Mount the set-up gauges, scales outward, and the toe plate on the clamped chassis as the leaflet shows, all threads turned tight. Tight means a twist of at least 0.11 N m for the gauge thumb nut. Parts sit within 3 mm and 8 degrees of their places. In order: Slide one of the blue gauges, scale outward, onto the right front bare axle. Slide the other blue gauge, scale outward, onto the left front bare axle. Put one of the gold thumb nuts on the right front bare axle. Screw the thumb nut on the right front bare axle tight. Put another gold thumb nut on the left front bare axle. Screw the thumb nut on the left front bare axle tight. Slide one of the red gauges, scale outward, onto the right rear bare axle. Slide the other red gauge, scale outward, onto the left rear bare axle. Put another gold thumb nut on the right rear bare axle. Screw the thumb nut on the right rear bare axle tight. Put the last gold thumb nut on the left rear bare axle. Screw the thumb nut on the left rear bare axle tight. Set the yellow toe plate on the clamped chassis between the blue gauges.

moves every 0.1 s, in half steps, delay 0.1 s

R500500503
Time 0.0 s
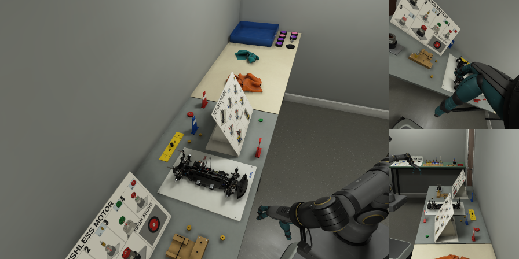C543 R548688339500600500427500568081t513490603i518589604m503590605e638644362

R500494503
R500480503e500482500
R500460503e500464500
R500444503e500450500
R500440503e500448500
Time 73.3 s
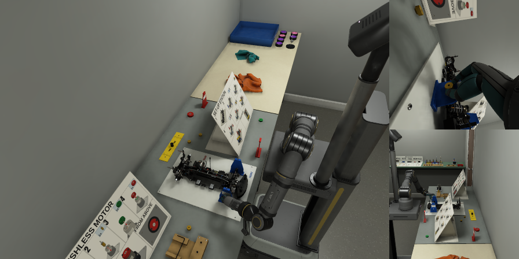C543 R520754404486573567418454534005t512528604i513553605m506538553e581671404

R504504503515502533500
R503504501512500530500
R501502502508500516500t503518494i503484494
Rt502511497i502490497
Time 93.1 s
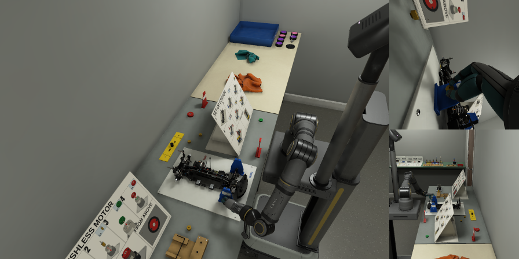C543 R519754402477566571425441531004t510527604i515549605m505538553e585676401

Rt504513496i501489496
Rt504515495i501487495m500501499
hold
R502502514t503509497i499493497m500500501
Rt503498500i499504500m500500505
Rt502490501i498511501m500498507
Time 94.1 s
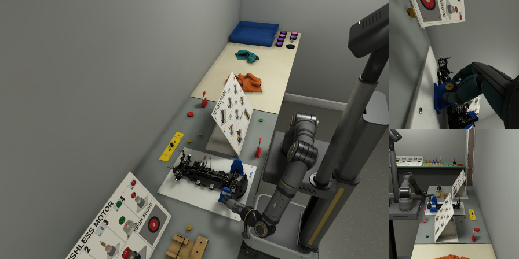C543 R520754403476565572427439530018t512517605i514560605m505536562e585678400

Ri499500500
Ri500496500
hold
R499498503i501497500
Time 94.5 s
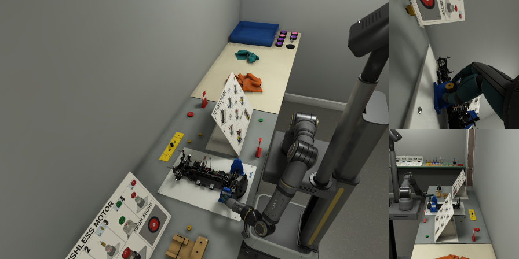C543 R520754403476565572427439530020t512517605i512562606m505536562e585678400

hold
hold
R497496504491500482500t500503499i500496499
R493494503483500459500t501509498i501491498m500500499
R489490505473500433500t500503499i500497499m500500501
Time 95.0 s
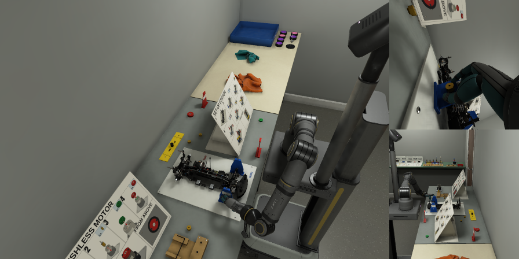C543 R520754404479568571424443532017t513519604i513559605m505536562e585677400

R485490505463500413500t501508499i501492499m500500499
R484492508457502394500t500496501i499504501m500500501
R482496509452502384500
R483500510446500377500
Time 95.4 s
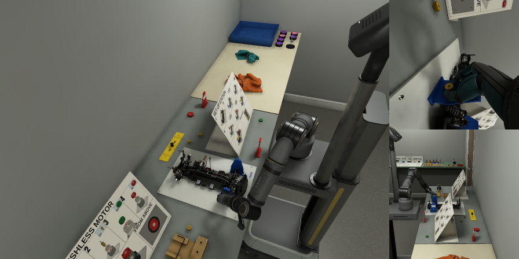C543 R519754404522581554408499539012t513522604i513556605m505536562e575663412

R483504510445500378500t500502500i500498500
R485508511447500383500t500505500i500496500
R489512510454500393500i500496500
R494510507462500416500t500504500i500496500
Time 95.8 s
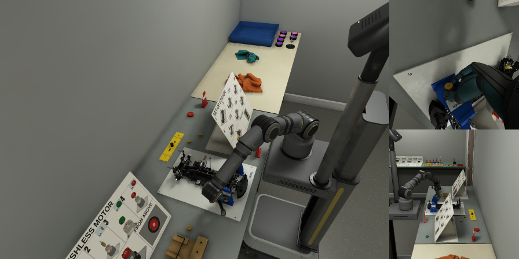C543 R518754404575558531435570528011t513523604i513556605m505536563e557669427

R500508504474500441500t500503500i500496500
R504502503491500480500t500499500i500499500
R505498502507500514500t500508498i501492498m500500499
R507490501523500553500t501515495i502485495m500500497
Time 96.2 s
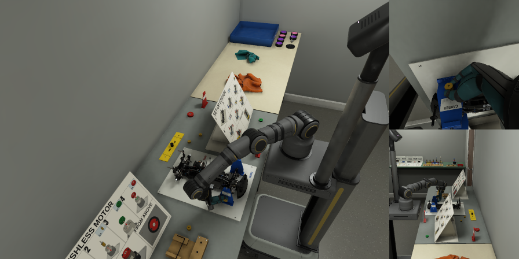C543 R518755405590536525459590517008t513524604i513554605m505536563e549689431

R508488498534500581500t502519493i503481492
R511486495544500603500t503520492i504480491m500500497
R513486494548500616500m500500497e603402433
R515490490550500625500t503519493
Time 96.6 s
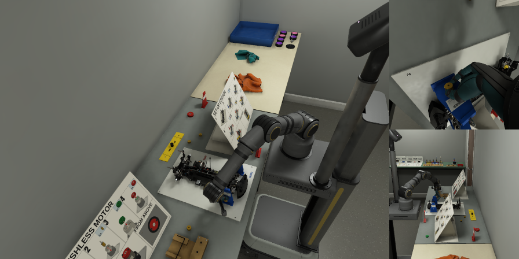C543 R518754405563568537423554533004t512527603i519552605m505536559e558668427

R519498489550498625500m500500497
R517502494547498619500i494487494
R514506496542498608500
R511508499536498589500t506515495i494485493m500500498
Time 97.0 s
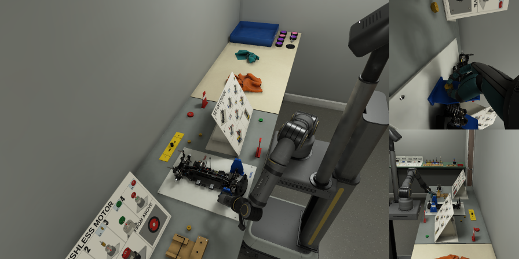C543 R519754403506580560410477538000t509531602i521549604m505537556e576664411

R509506505527498567500t505512496
R504502509511500524500t502505498i500495498m501500500
R501496515493502481500t501501499i506500500m500500501
R494492516476504440500t501501499i506501500
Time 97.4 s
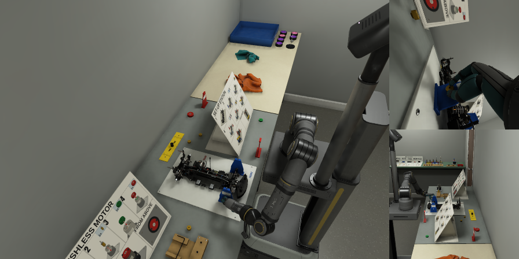C543 R519754402480569570422445531002t508528603i516549604m506537555e585675401

R486494513466502414500t500499500i503502501
R482496513458502394500i502503501
R480498514453500383500t501494501i500508502m500500502
R481502516448502376500t502493501i500510501m500500503
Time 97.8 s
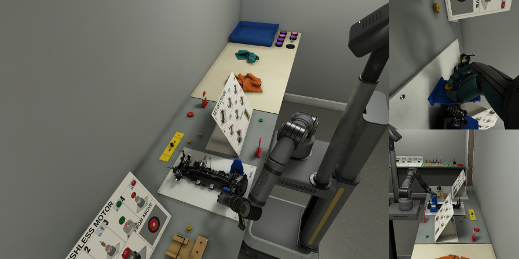C543 R519754403529581551408508539005t509526603i521550604m505537556e572662416

R483506515445502375500t504499502i495508501m500500507
R486510513446502382500t503500501i492504500
R488510508451500392500t502510498i494493498m500500502
R492510506462500414500t501503500i496500500m500500501
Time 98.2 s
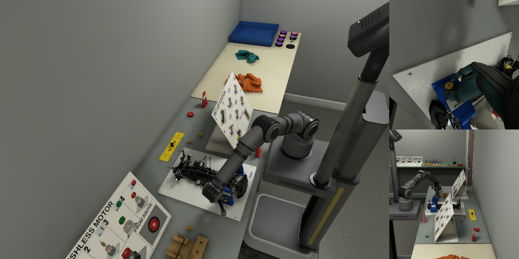C543 R518754404580553530440576526009t512525604i514557605m505536562e553675429

R496508506472500440500t500500501i498497500
R500502504490500478500t501502500i500499500
R502496504505500515500t501512496i501489497m500500498
R504490500523500553500t502520492i503483493m500500497
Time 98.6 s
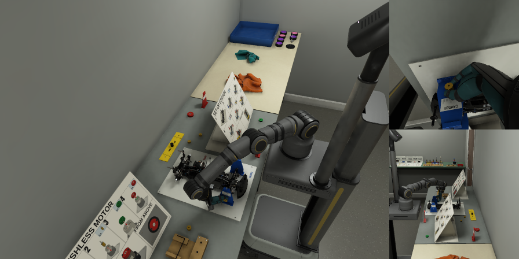C543 R518755405590536525459590517008t513525605i513554605m505536562e549689431

R508488498534500581500t502521492i503482493
R511486495542500604500t503521492i503482493m500500497e584368454
R512486492548500616500t503521492
R514490491549500623500m500500497
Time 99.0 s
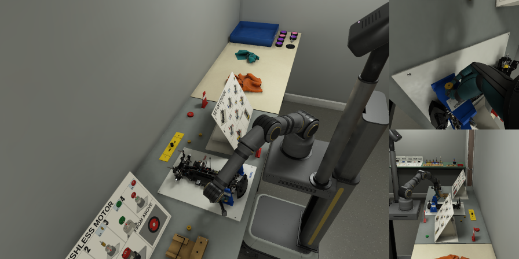C543 R518754404556572540418545535004t512528604i513552604m505536558e562664424

R515496490550498625500
R516500492547498619500
R514504493544498607500m500500497
R512504497536498589500
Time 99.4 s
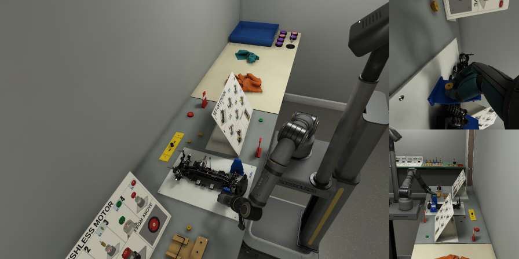C543 R519754404500578563413469538004t512528604i513552604m505536556e580667407

R508506498527498567500t503516494i503486495m500500499
R502502499511498524500t501505499i501495499m500500501
R496498502493500481500t500499500i500501500m500500502
R488494503476500440500t500498500
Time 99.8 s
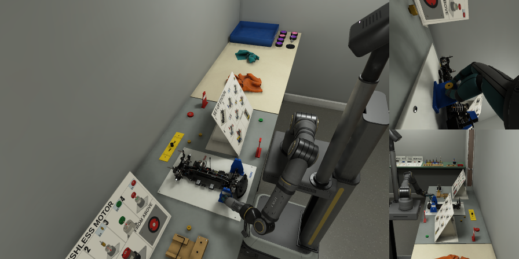C543 R520754404481568570423445532006t512527604i513554605m505536555e585675401

R485492505464500415500t500498500i500501500
R482492509457500394500t500498500i500502500
R482494509452500384500t500496500i500504500
R481500511446500377500t500497500i500503500
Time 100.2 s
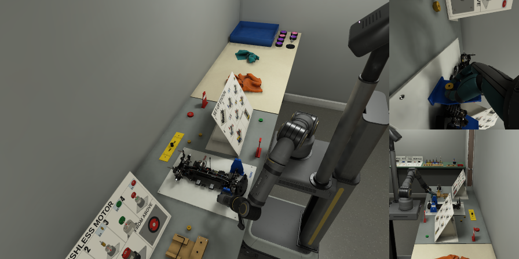C543 R519754404529581551408509539010t512524604i513557605m506536556e572662416

R483504510446500377500t501503500i500499500m500500507
R485508511447500383500t501505500
R491512509454500393500i500497500
R494512507462502414500i500497500
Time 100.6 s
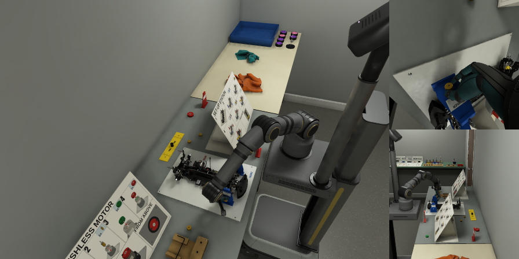C543 R518754404579553530440576525008t512526604i513556605m506536562e553675429

R498510505474502439500t501499500
R503502505491502480500i500497500
R506498504507500514500t500501500i500499501
R507490501523500553500t501510498i501494499m500500499
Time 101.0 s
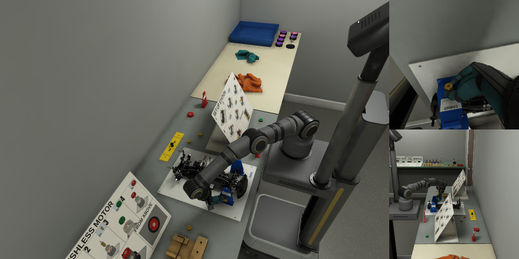C543 R518755405589539525457588518008t513525605i513554605m506536563e549686431

R510488498536500580500t501518495i502486495m500500497
R511486495544500603500t503523491i503480491e586370453
R514488491548500616500m500500497
R515490490549498623500t504523491i504480492m500500497
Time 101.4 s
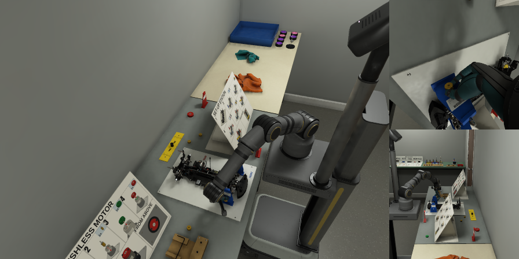C543 R518754404557572539418545535004t512528604i513552605m506536560e562664424

R515496490550498625500
R515500490547498619500m500500497
R514506493545498609500i496479490
R511508499536498591500t506520492i494485493m500500497
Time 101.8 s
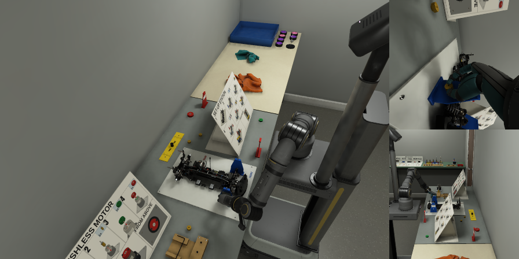C543 R520754403499578563412469537000t509531603i521548605m506537556e581667406

R506508504529498570500
R505504511518500542500t507518493m500500498
Rt506514495i500488495m500501498
Rt506510497i500492497
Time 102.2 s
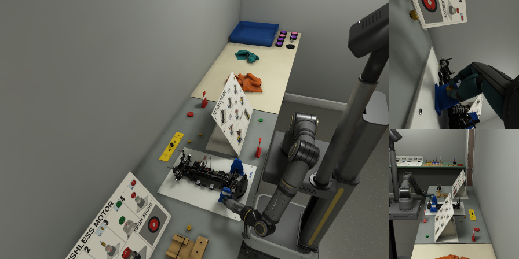C543 R519754402475566571426440530002t508529604i515550605m506537554e586677400

Rt506508498i500495498m500501499
R504500514503504501500t505506499i499498499
R504500514t505506499m500500501
Rt505510497i499495498
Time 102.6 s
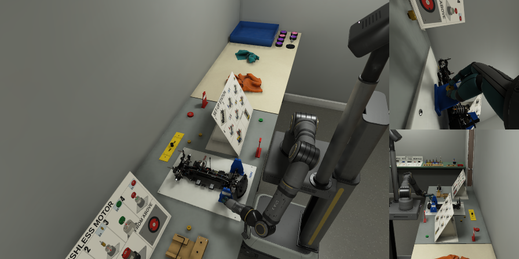C543 R519754402474565571427439530004t509527604i515550604m506538553e587677399

Rt505512497i500493498
Rt504507498i499497499m500500502
Rt504497500i499505501m500499506
Rt503491500i498511501m500499507
Rt503490500i498512501m500499506
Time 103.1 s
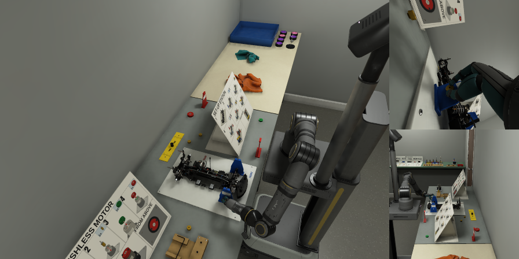C543 R519754402474565571427439530004t510527604i515550604m506537556e587677399

Ri496514501
Ri496515502
Rt500499500i498505500
Ri500499500
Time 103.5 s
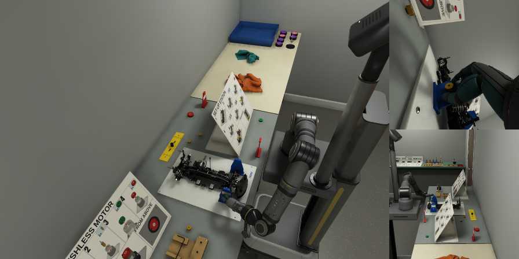C543 R520754404475565572427439530020t513517604i512564605m506536562e587678400

Ri501497500
hold
hold
R496496502493500481500t500501500i500499500
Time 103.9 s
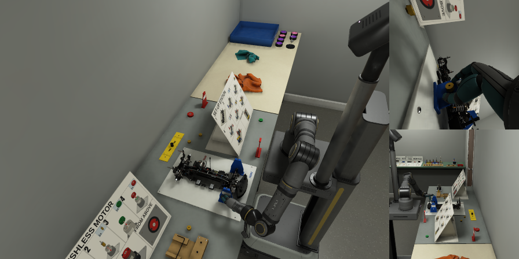C543 R520754404475565572427439530019t513517604i513562605m506536562e586678399

R493492503483500459500t501507499i501493499
R489490505473502433500t500501500i500498500
R485490505463502413500t500506499i501493499
R483494506455500395500t500498501i500502501
